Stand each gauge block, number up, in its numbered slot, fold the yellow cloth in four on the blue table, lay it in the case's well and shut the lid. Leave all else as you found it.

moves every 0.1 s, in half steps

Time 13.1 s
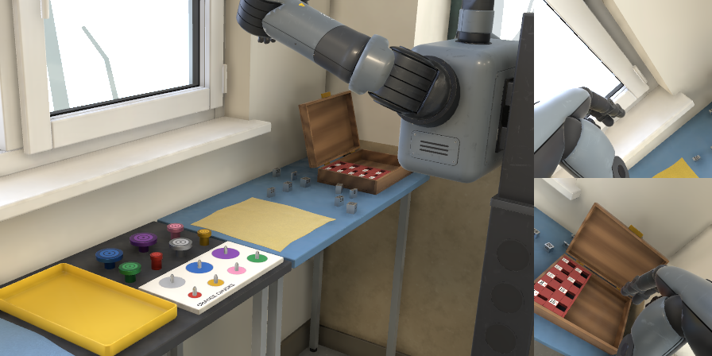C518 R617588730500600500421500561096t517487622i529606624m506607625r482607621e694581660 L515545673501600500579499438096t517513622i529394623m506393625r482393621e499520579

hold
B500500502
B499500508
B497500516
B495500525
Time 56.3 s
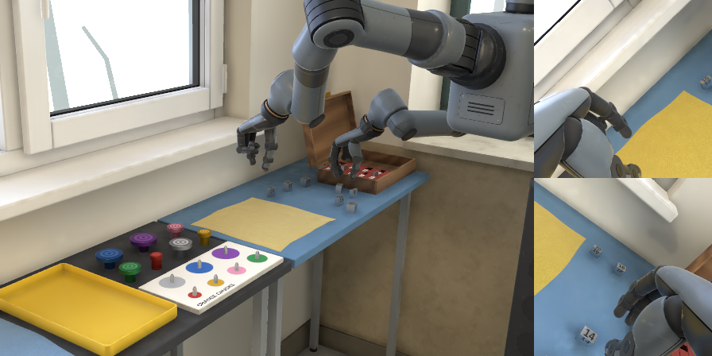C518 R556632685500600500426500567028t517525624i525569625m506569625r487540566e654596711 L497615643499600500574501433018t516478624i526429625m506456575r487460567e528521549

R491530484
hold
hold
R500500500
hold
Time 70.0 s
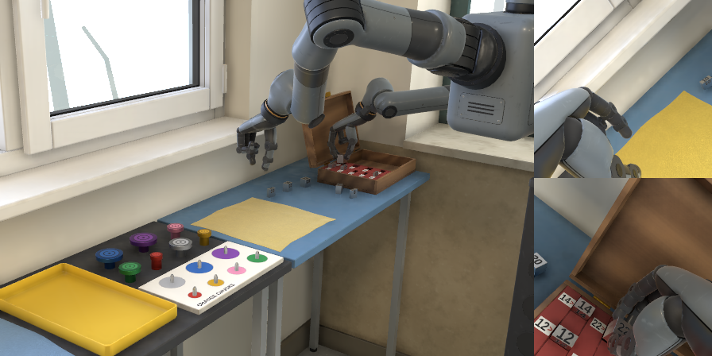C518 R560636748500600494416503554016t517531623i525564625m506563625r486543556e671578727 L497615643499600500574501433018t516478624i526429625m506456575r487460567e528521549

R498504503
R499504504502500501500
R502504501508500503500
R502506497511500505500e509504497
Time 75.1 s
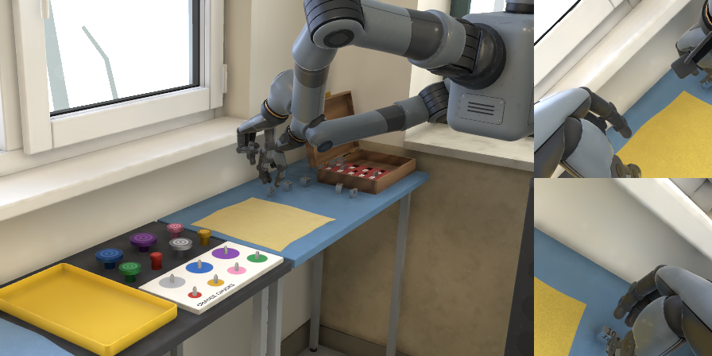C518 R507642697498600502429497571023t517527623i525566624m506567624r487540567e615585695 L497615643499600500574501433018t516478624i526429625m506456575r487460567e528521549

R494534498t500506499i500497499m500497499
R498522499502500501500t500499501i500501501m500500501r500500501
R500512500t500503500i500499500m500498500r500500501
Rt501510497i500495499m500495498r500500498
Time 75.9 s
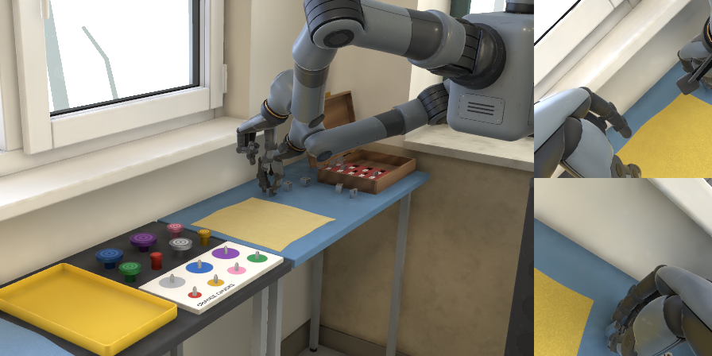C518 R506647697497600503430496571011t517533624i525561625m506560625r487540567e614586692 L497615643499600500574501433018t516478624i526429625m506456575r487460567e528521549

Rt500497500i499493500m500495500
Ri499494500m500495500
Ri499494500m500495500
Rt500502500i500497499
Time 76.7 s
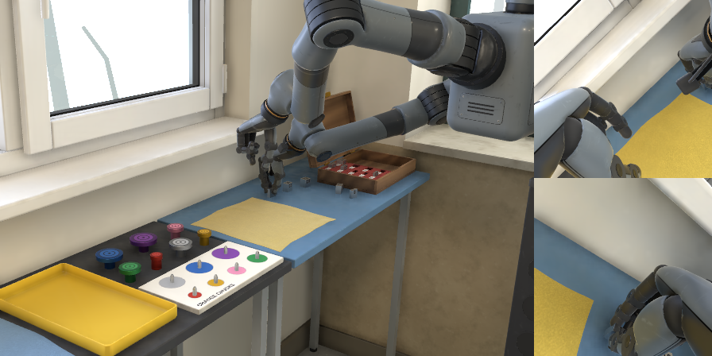C518 R506647697497600503430496571005t517533624i524553625m506554624r487540564e614586692 L497615643499600500574501433018t516478624i526429625m506456575r487460567e528521549

R504470501t503526490i499484494m500488494r500500497
R514454505i499484493r500500497
R539444514498498499500r500500497e537502552
R564448527497494498500
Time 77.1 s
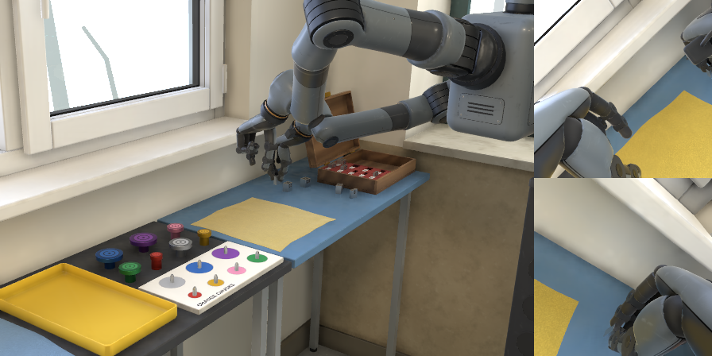C518 R512637699497600502429496570004t516533623i524553625m506554624r487540560e619586699 L497615643500600500574501433018t516478624i526429625m506456575r487460567e528521549

R581466541495492497500r500501497
R591484548495492497500
R593492552495492497500
R593494552493490495500r500501499e594500550
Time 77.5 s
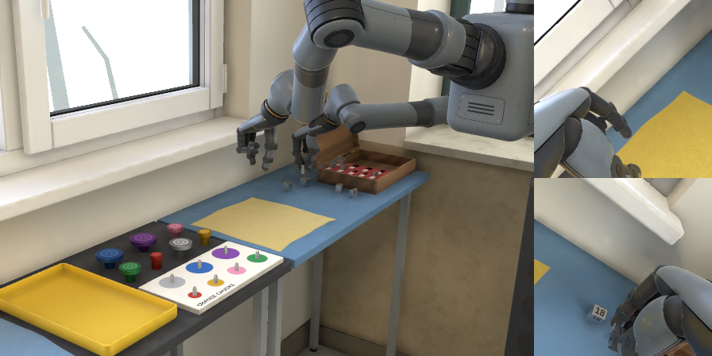C518 R529633708498600499425499566004t516533623i524553625m506554624r487541558e638590712 L497615643499600500574501433018t516478624i526429625m506456575r487460567e528521549

R592494549493490495500e594492548
R593492552493490495500e596488540
R593494552493490495500e595482534
R594494550493490495500
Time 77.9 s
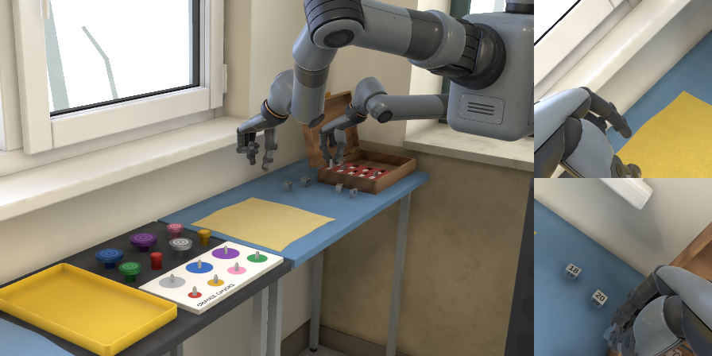C518 R552631720501600494420505559004t516533623i524553625m506554624r487542557e659587721 L497615643499600500574501433018t516478624i526429625m506456575r487460567e528521549

R592494549493492495500
R577502543495492497500
R551518528497494498500
R525526513
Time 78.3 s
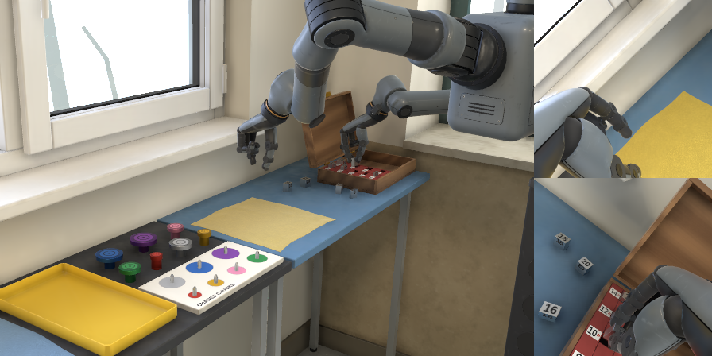C518 R567633728503600491417508555004t516533623i524553625m506554624r487542557e676583724 L498615643499600500574501433018t516478624i526429625m506456575r487460567e528521549

R508516506499500497500
hold
hold
hold
R500500500
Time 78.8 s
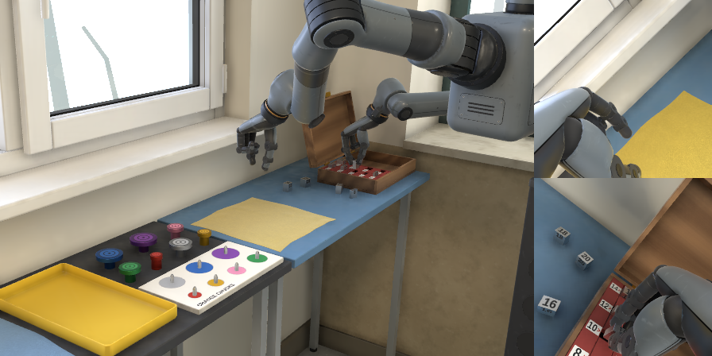C518 R567634728504599491417509555004t516533623i524553625m506554624r487542557e677583723 L497615643499600500574501433018t516478624i526429625m506456575r487460567e528521549

R497504498502502501500
R494508498504504501500
R498510499
R500508500
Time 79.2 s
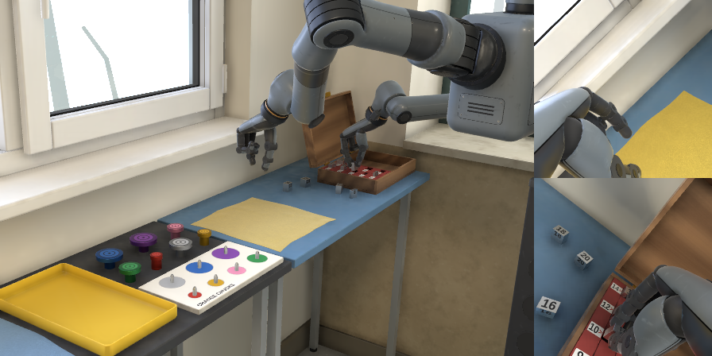C518 R567636728504600493418507557004t516533623i524553625m506554624r487542557e676584723 L497615643499600500574501433018t516478624i526429625m506456575r487460567e528521549

R501506503
R499504504502500501500
R502504501508500506500
R503506495515500510500
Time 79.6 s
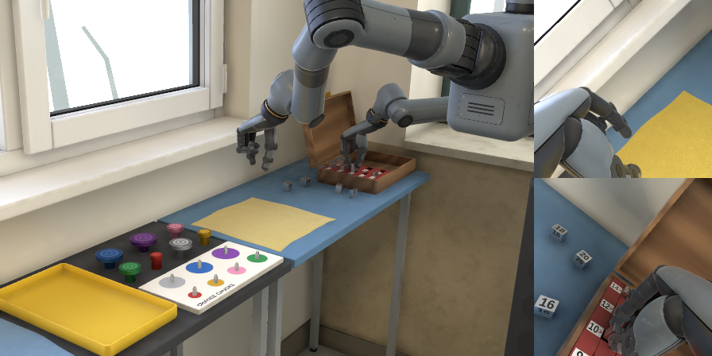C518 R567637728502600495418504557004t516533623i524553625m506554624r487542557e677585722 L497615643499600500574501433018t516478624i526429625m506456575r487460567e528521549

R505510493515500510500
R503512495512500508500
R501508498508500506500
hold
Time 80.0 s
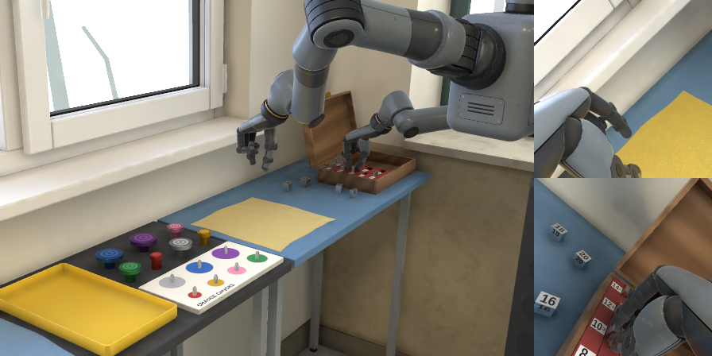C518 R567639728496600505418494557004t516533623i524553625m506554624r487542557e680587719 L497615643499600500574501433018t516478624i526429625m506456575r487460567e528521549

hold
hold
Rt503520493i499488495m500492496r500501499
Rt501507498i500496499m500497499r500501500
Rt500499500i500501500m500501500r500499500
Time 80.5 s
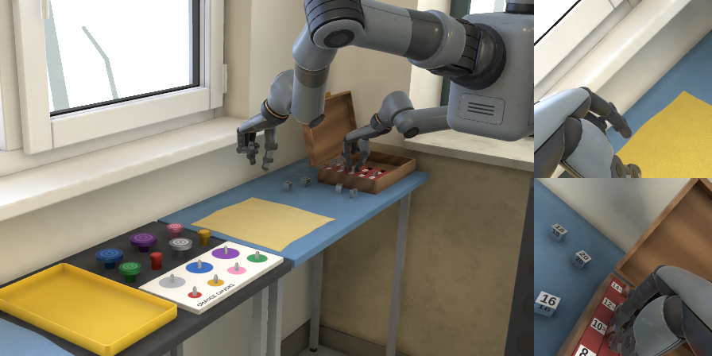C518 R567639728496600505418494557004t517533624i524553625m506554624r486543557e680587719 L497615643499600500574501433018t516478624i526429625m506456575r487460567e528521549

Rt500499500i500501500m500501500r500499501
Rt500498500i500502500m500502500
Rt500498500i500502500m500502500
Rt500495499i501507499m500507499r500500501
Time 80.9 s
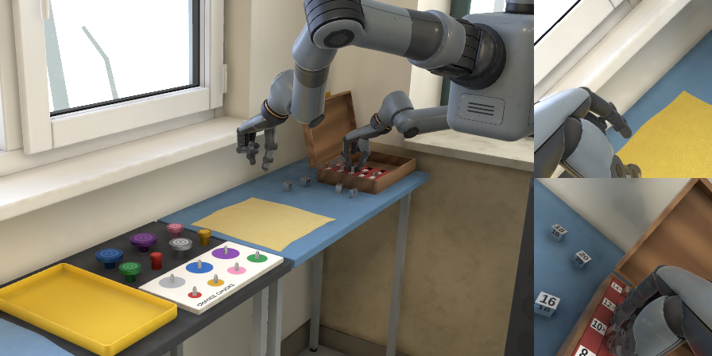C518 R567639728496600505418494557010t516530624i524556625m506557625r487542557e680587719 L497615643499600500574501433018t516478624i526429625m506456575r487460567e528521549

Rt500495500i501508500r500499505
Ri501506500m500505500r500498506
Rt500500501m500503501r500499506
Rm500503501r500500504
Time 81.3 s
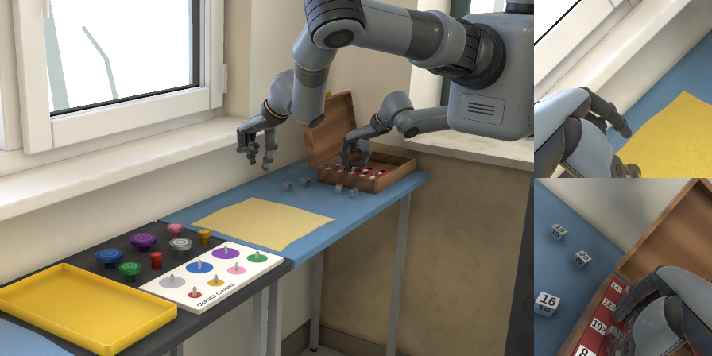C518 R567639728496600505418494557020t516526624i525563625m506562624r487540563e680587719 L497615643499600500574501433018t516478624i526429625m506456575r487460567e528521549

Rt501502500r500500503
hold
R500500500m500502501
R500496500t500501500m500503501
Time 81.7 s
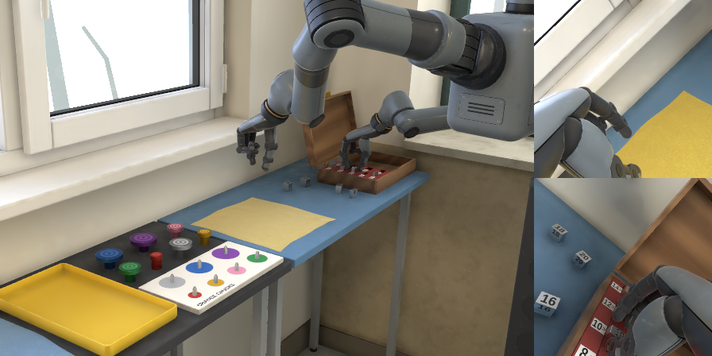C518 R567638728496600505418494557019t517528624i525563625m506563624r487540566e680587719 L497615643499600500574501433018t516478624i526429625m506456575r487460567e528521549

R501480498t500502500
R501464488498504499500t500501500i500501500m500503501e499488509
R499470453497510498500m500500499e487506498
R497488420497518498500t500499500i500502500e473532479
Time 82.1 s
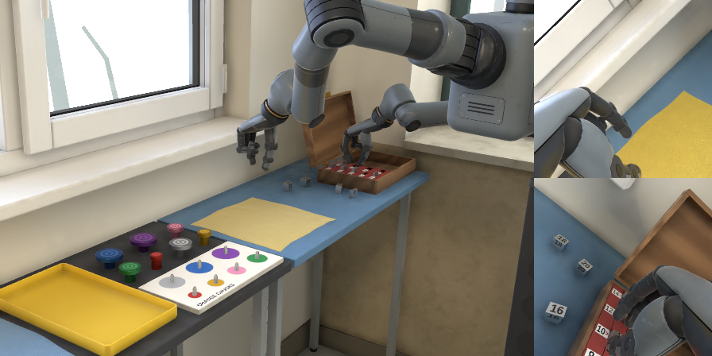C518 R567633723497600504420495560020t517529624i525564625m506566625r487540566e679587720 L497615643499600500574501433018t516478624i526429625m506456575r487460567e528521549

R494504403495522497500e463546465
R493512405495520497500t500499500m500501501e458546462
R495512423495516497500m500501501e465536466
R498508447497512498500e475524476
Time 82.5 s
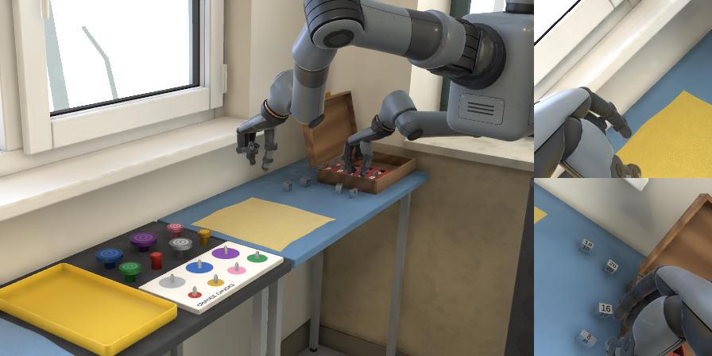C518 R566635702499600500430499572021t517528624i525565625m506566625r487540566e671596712 L497615643499600500574501433018t516478624i526429625m506456575r487460567e528521549

R499504473
hold
hold
hold
hold
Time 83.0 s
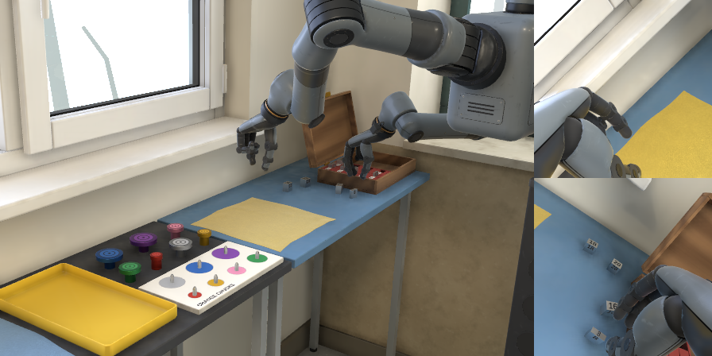C518 R566636700499600500431500573021t517528624i525565625m506566625r487540566e669597710 L497615643499600500574501433018t516478624i526429625m506456575r487460567e528521549

R497512498502502501500
R492526494503502502500t500501500i500499500m500499500
R490540493505502503500
R490546493504502505500t500502500i500498500m500497500
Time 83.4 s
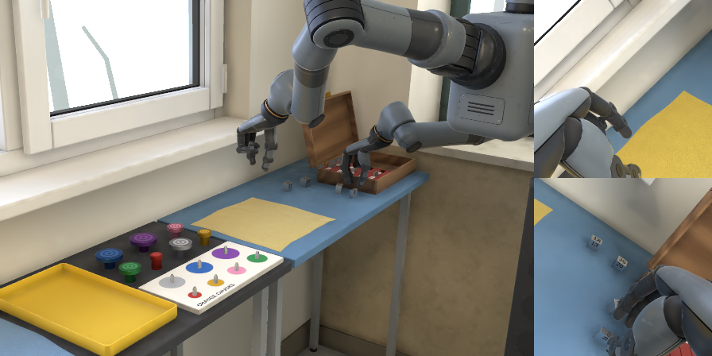C518 R564642699497600503432496574020t517529624i525565625m506565625r487540566e669599709 L497615643499600500574501433018t516478624i526429625m506456575r487460567e528521549

R495540494t500504499i500496499m500497499
R498528496502500501500t500501500i500499500m500498500
R500514500
Ri500501500
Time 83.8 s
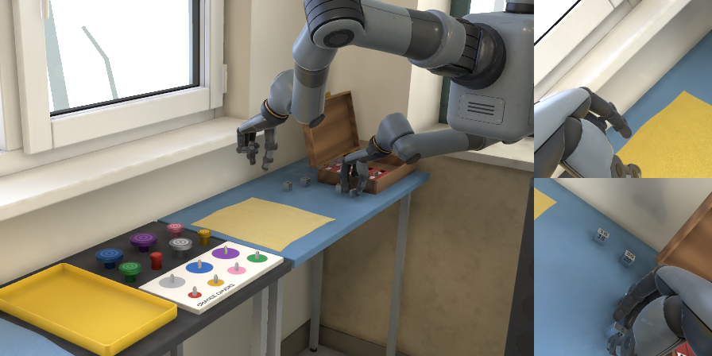C518 R564647699497600504433495574016t517530624i525563625m506563625r487540566e668601707 L497615643499600500574501433018t516478624i526429625m506456575r487460567e528521549

R500500500
Rt500502500i500496500m500497500
R500500500t500505500i500495500m500494500
Rt500505500i499494500
Rt500505500i499494500m500494500
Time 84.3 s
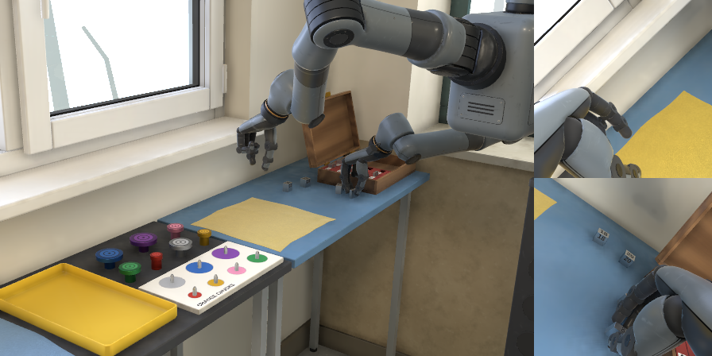C518 R564648699497600504433495574008t517534624i525559625m506558625r487540566e669601707 L497615643499600500574501433018t516478624i526429625m506456575r487460567e528521549

Rt500505500i499494500m500494500
Rt500501499i500498499m500498499
Rt501511496i500495497m500496497r500500499
Rt502521492i499491496m500492495r500500497
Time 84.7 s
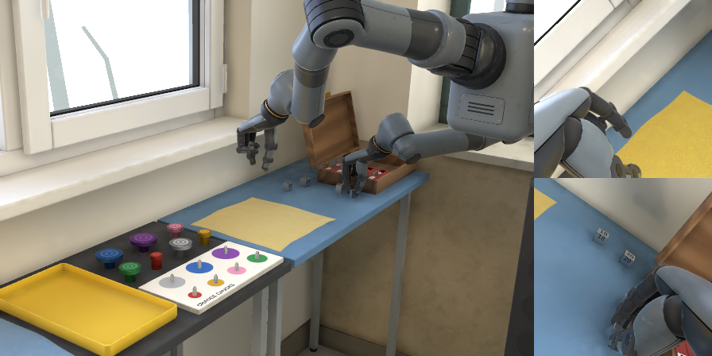C518 R564648699497600504433495574005t517535624i524556625m506555625r487540566e669600707 L497615643499600500574501433018t516478624i526429625m506456575r487460567e528521549

R500496500t503526489i499487495m500489494
R502480501r500500497
R505462503m500488494r500500497
R513444516498498499500i499486494r500500497e510482524
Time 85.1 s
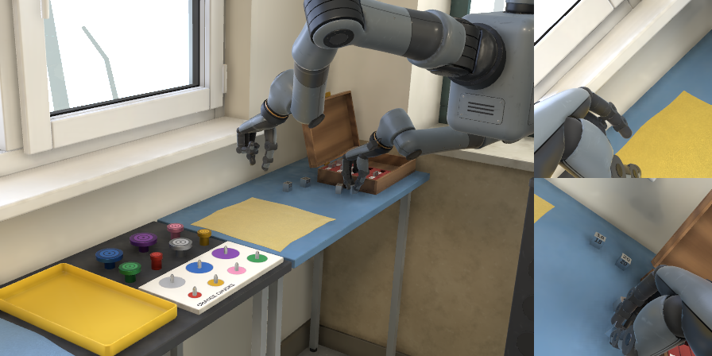C518 R564643699496600504433495574002t517537623i524556625m506555624r487540562e669600707 L497615643499600500574501433018t516478624i526429625m506456575r487460567e528521549

R523436533495494497500r500500497
R528450561490484493500
R530472579487476491500r500501497
R529484588484474491500
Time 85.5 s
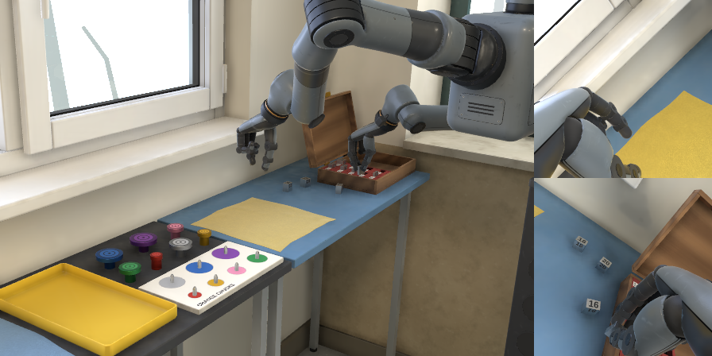C518 R570633711501600497425503566002t517537623i524556625m506555624r487540559e677591716 L497615643499600500574501433018t516478624i526429625m506456575r487460567e528521549

R528490583484476491500e541438543
R519504557489484495500r500501499
R508520527497492498500
R503518509
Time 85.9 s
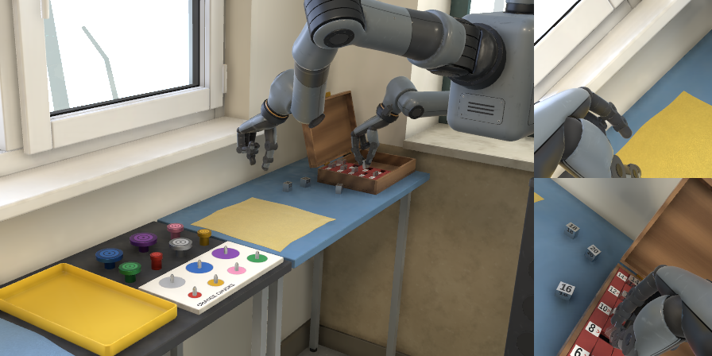C518 R574634723506599489417511555002t517537623i524556625m506555624r487542557e683583722 L497615643499600500574501433018t516478624i526429625m506456575r487460567e528521549

hold
hold
hold
R499502497499500502500
R501506496501498506500
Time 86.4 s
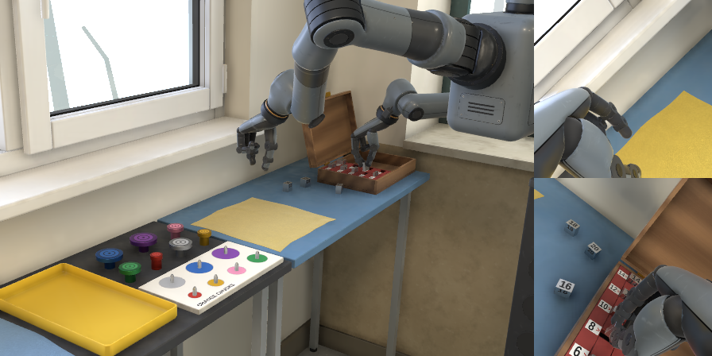C518 R574635723506599489417511555002t517537623i524556625m506555624r487542557e683583721 L497615643499600500574501433018t516478624i526429625m506456575r487460567e528521549

R502508497500498507500
R501508498499498504500
R500508500
R501506503
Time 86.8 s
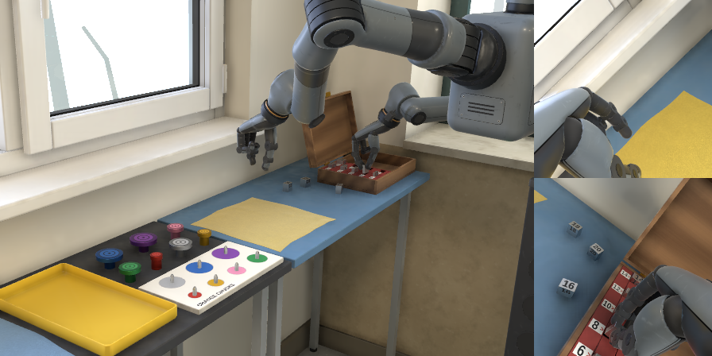C518 R574637723503599490416508554002t517537623i524556625m506555624r487542557e685584720 L497615643499600500574501433018t516478624i526429625m506456575r487460567e528521549

R499504504503500502500
R503506499512502508500
R506508495517502514500
R507510493517500514500
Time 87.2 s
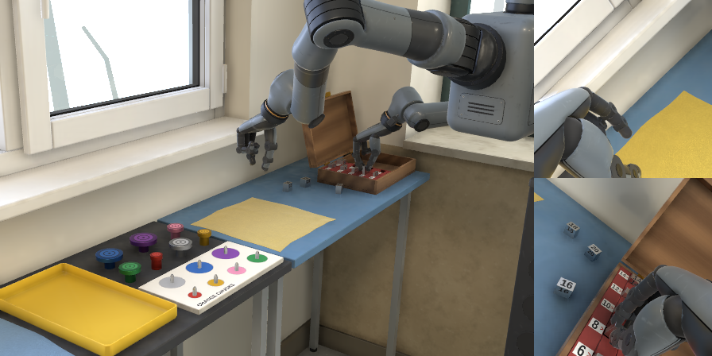C518 R575638723497600497416499555002t517537623i524556625m506555625r487542557e687586718 L497615643499600500574501433018t516478624i526429625m506456575r487460567e528521549

R505508493515500510500
hold
hold
hold
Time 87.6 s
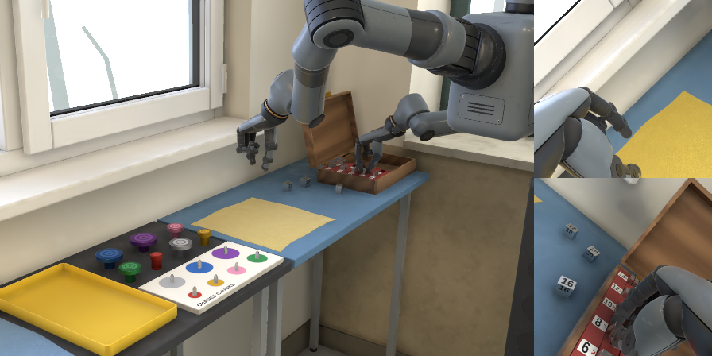C518 R575639722492600503416492554002t517537623i524556625m506555625r487542557e690588715 L497615643499600500574501433018t516478624i526429625m506456575r487460567e528521549

Rt502516494i499491496m500492496r500501500
R500500500t500504499i500498499m500498499r500501500
R500502500t500499500i500501500m500501500r500499500
Rt500499500i500501500m500501500r500499500
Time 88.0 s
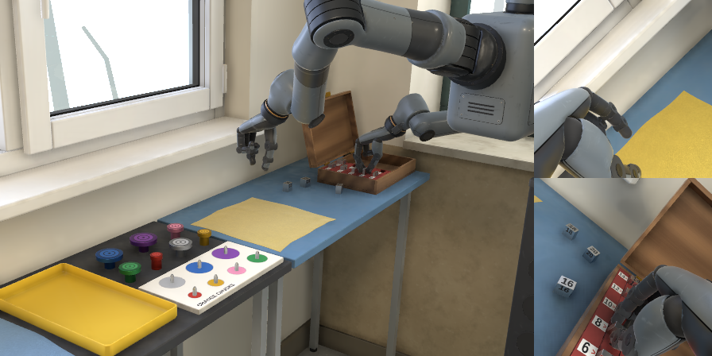C518 R575639722492600503416492554004t517536623i524557625m506556625r486543557e689588715 L497615643499600500574501433018t516478624i526429625m506456575r487460567e528521549

Rt500498500i500501500m500501500
Rt500497500i500502500m500502500
Rt500494500i500505499m500506499r500500502
Rt500493501r500499505
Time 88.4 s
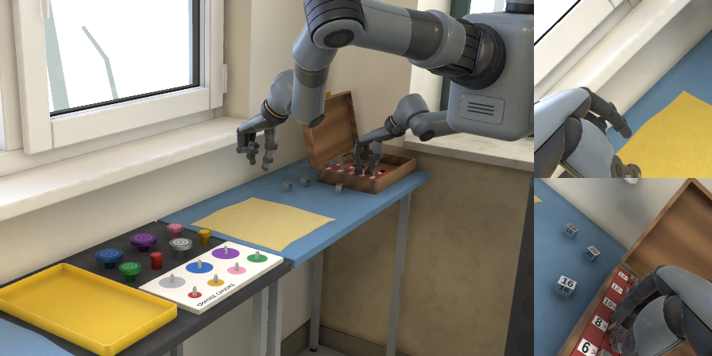C518 R575639722492600503416492554009t517534623i525560625m506560625r487542557e689588715 L497615643499600500574501433018t516478624i526429625m506456575r487460567e528521549

Rt500493501i500503500m500503500r500498506
Rt500494501r500499506
Rt500494501r500500505
hold
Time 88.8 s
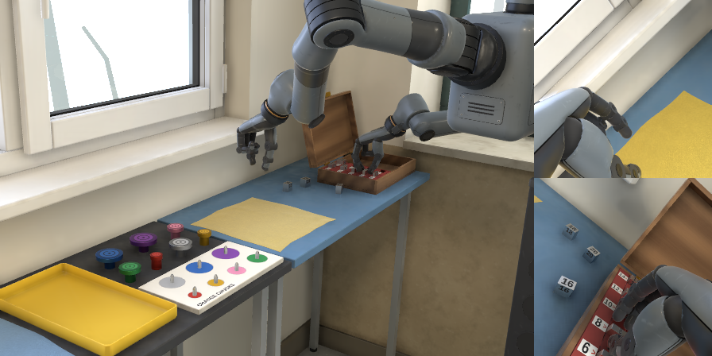C518 R575639722492600503416492554016t517530623i525563625m506563625r487540565e689588715 L497615643499600500574501433018t516478624i526429625m506456575r487460567e528521549

R502500501t500495501
hold
R500496500
R501480498t499498501
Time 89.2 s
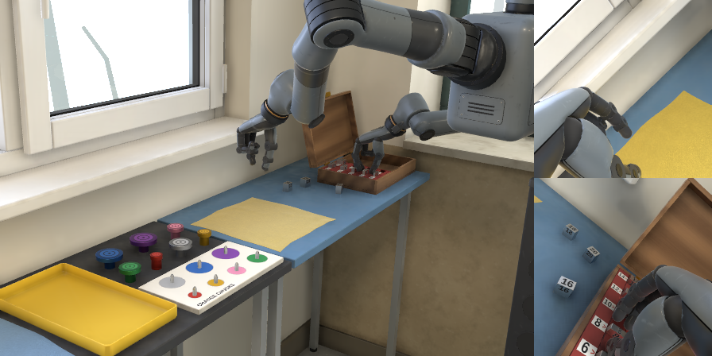C518 R575638722492600503416492554020t517527624i525563625m506563625r487540566e690588715 L497615643499600500574501433018t516478624i526429625m506456575r487460567e528521549

R491466499i500502500m500502500
R462470496498504499500t500502500
R432482489498508496500t500500499i500504500m500504500
R418498482499512494500t500500499
